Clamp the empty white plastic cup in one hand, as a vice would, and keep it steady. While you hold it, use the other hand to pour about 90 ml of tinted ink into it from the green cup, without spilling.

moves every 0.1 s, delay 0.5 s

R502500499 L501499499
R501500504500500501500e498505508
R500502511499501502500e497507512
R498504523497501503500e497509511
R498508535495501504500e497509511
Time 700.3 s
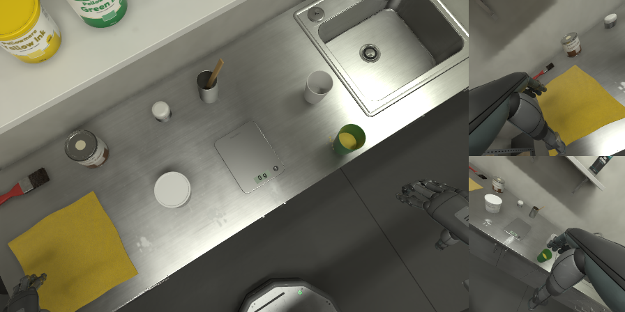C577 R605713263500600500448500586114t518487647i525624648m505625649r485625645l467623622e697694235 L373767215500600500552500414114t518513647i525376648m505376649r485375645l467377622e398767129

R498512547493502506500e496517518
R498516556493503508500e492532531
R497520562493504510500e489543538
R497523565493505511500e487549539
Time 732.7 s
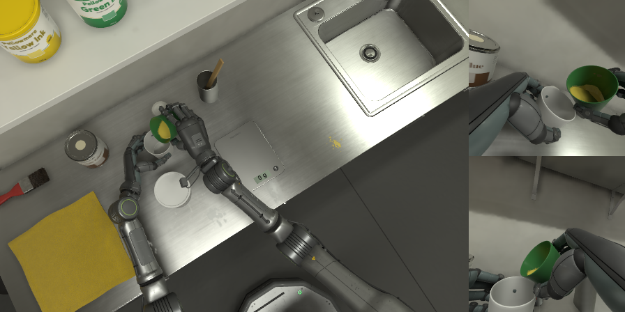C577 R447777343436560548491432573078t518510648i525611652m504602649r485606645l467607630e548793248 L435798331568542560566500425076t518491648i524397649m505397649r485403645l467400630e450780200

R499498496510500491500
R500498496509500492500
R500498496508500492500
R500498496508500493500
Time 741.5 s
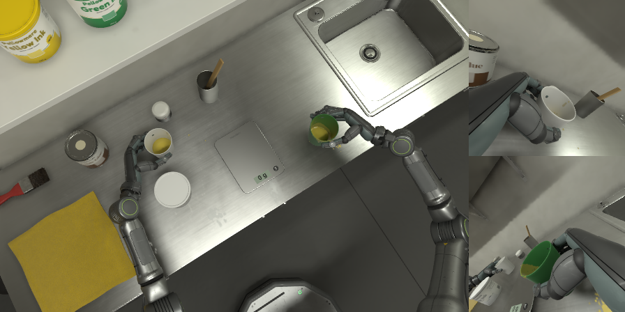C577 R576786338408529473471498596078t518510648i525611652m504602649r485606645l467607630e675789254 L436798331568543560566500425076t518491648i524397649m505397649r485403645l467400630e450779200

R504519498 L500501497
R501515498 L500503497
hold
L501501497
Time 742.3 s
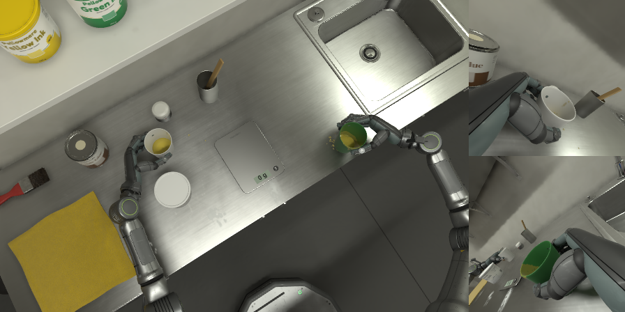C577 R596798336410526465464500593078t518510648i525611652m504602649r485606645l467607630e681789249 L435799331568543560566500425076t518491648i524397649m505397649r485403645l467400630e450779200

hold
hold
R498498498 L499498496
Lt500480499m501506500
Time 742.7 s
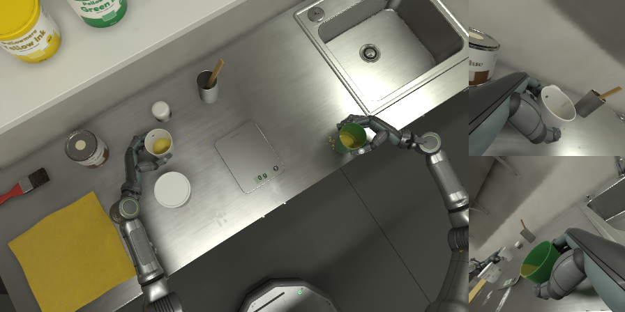C577 R596799336410526465464500593078t518510648i525611652m504602649r485606645l467607630e681789249 L436799331568543560566500425076t518491648i524397649m505397649r485403645l467400630e450779201

R498498498
L500498497
hold
hold
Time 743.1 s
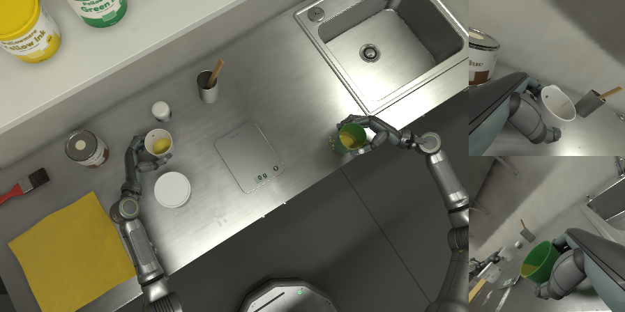C577 R596799336410526465464500593078t518510648i525611652m504602649r485606645l467607630e681789249 L436799331568543560566500425076t518491648i524397649m505397649r485403645l467400630e450779200

hold
hold
hold
hold
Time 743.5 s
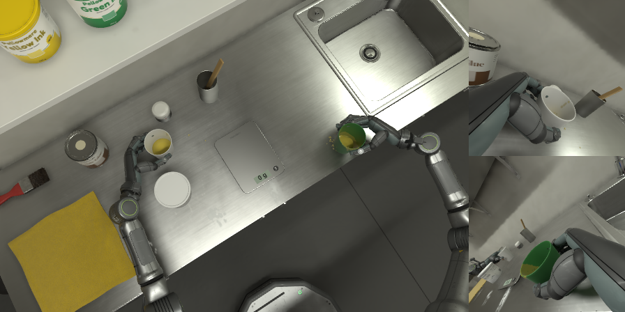C577 R595799336410526465464500593078t518510648i525611652m504602649r485606645l467607630e680789249 L435799331568543560566500425076t518491648i525397650m505397649r485403645l467400630e450779200

Rt502514500i500498500m500496500 Lt500486500i500508500m500505500r500501500
Rt500504500i500499500m500499500 Lt500496500i500502500m500501500
Rt500499500i500501500m500501500 Lt500501500i500499500m500499500r500499500
Rr500501500l500501500 Ll500499500
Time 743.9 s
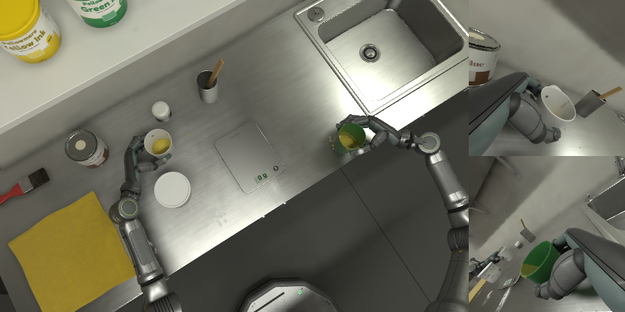C577 R595799336410526465464500593078t518510648i525611652m504602649r485606645l467607630e680789249 L435799331568543560566500425076t518491648i525397650m505397649r485403645l467400630e450779200

Ri500503499m500501500r500502500l500502499 Li500499500m500499500r500498500l500498500
Rt501500500m500501500 Lt500501500i500499500m500499500l500498500
Rt500497500m500504500r500504500l500504498 Lt500503500i500496500m500496500r500496500l500497500
Rt500491500i500507498m500509500r500508500l499510496 Lt500508500i500493500m500493500r500491500l501495499
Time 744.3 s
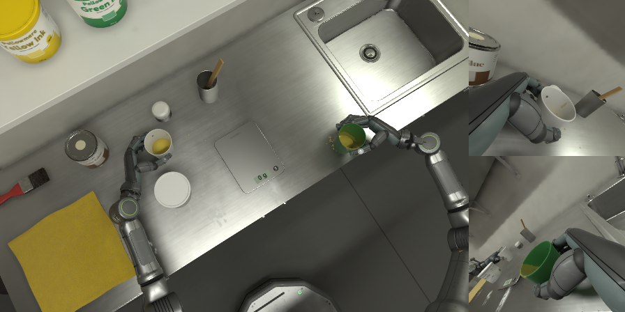C577 R595799336410526465464500593080t518509648i525610652m504602649r485606645l467607630e680789249 L435799331568543560566500425077t518492648i525396649m505397650r485403645l467400630e450779200

Rt501484500i501514497m500514500r500511500l499511496 Lt500510500i500490500m500491500r500485500l501490497
Rt501482499i501516496m500515500r500510500l500508497 Lt500511499i500492500m500490499r500485500l500489496
Ri501511497m500513500r500510500l499511495 Lt500510499i500490499m500490499r500486500l500489496
Rt500496499 Lt500510499m500489500r500488500l500491496
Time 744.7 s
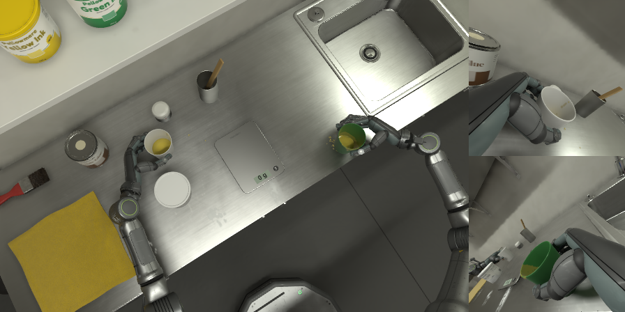C577 R595799336410526465464500593082t518507648i524610652m504603649r485608645l468606630e680789249 L435799331568543560566500425080t518493648i525395649m505395650r485401645l467398630e450779200

Li500494499l500493497
Ll499495497
Rt500501500
Ll499497498
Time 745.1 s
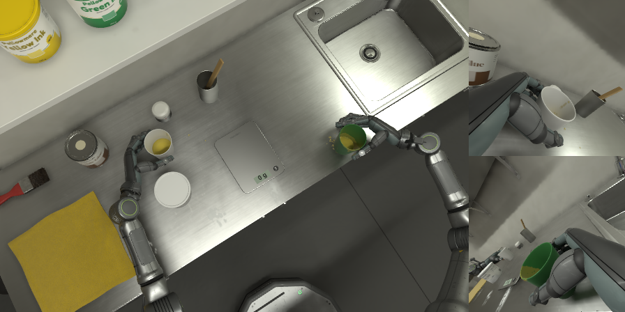C577 R595799336410526465464500593110t518491648i525620650m504617649r485619645l467615626e680789249 L435799331568543560566500425100t518503648i525384650m505386649r485386645l467389628e450779200

hold
hold
hold
hold
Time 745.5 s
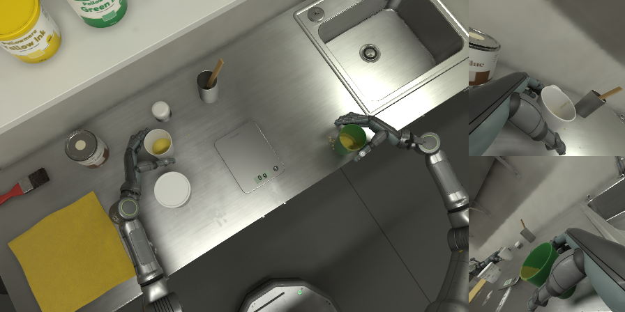C577 R595799336410526465464500593114t518487647i525624648m504625649r485625645l467621623e680789249 L435799331568543560566500425114t518513647i525376648m505375649r485375645l467380624e450779200

hold
hold
hold
hold
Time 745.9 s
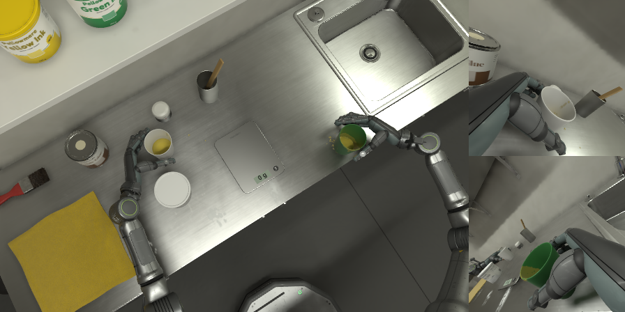C577 R595799336410526465464500593114t518487647i525624648m504625649r485625645l467621623e680789249 L435799331568543560566500425114t518513647i525376648m505375649r485375645l467381624e450779200

R502498499 L499498496
R508496502 L496495493
R517494505 L490492488
R529490510 L483487481
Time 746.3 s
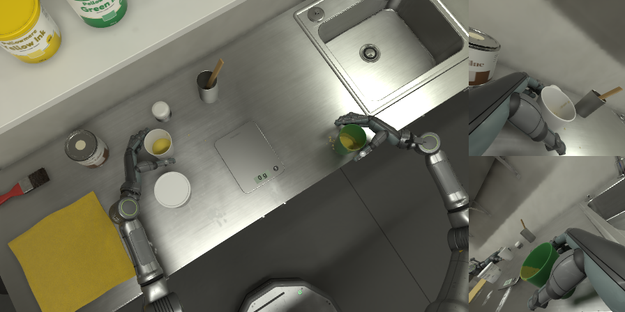C577 R595799336410526465464500593114t518487647i525624648m504625649r485625645l467621623e680789249 L435799331568543560566500425114t518513647i525376648m505375649r485375645l467381624e450779200

R540487515 L476483475
R546484518500500500500 L470477470
R545483518 L467473467
R534482515 L468472468
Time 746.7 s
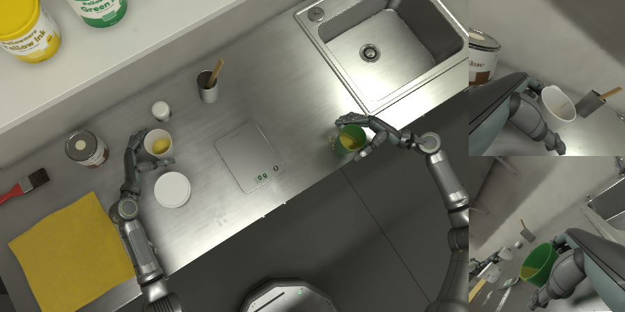C577 R596799336410526465464500593114t518487647i525624648m504625649r485625645l467621623e681789249 L435799331568543560566500425114t518513647i525376648m505375649r485375645l467381624e449779200

R519481512500501499500 L472472472
R497481506500502497500 L479476478
R477483501501502496500 L485482484
R457483496501503496500 L492489490
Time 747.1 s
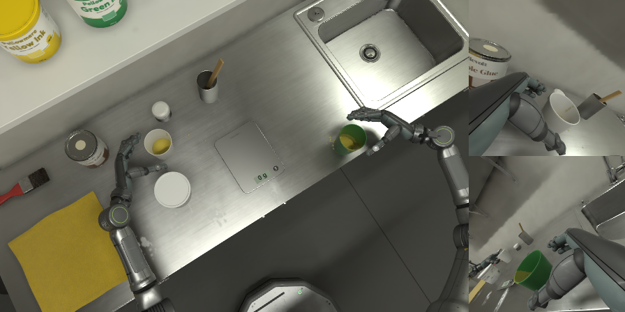C577 R608796341410526466464500593114t518487647i525624648m504625649r485625645l467621623e682783251 L428794325568543560566500425114t518513647i525376648m505375649r485375645l467381624e444782195

R444482493501503495500
R436481491501504495500
R432481490502504495500
R430483490502505495500 L500498498
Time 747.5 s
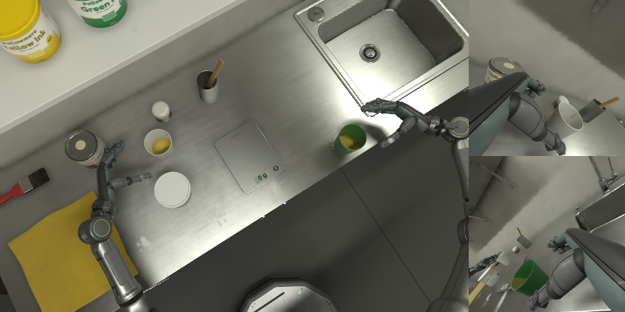C577 R616790345410527466465501594114t518487647i525624648m504625649r485625645l467621623e683778255 L418786316568543560566500425114t518513647i525376648m505375649r485375645l467381624e436782189

R429485490502505495500
R429488490502505495500
R429492490502505494500
R429494490502505494500
